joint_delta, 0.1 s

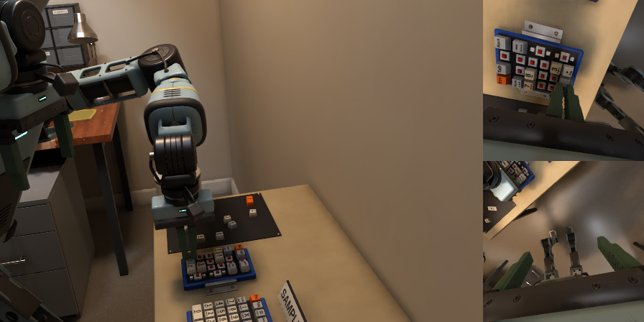R joints 150 32 -81 118 -56 99 -89, 351 -101 282, 0 0 -100, 0 -100 0, 110. L joints 134 14 -111 91 -78 71 6, 516 30 41, 1 -1 -100, -92 -39 0, 6. Torso joints 349. Base. Camera 801 -652 546, -22 89 -40, 98 21 -6

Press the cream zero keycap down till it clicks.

R498500499496498501496500 L483495492490489489498502 B500500500
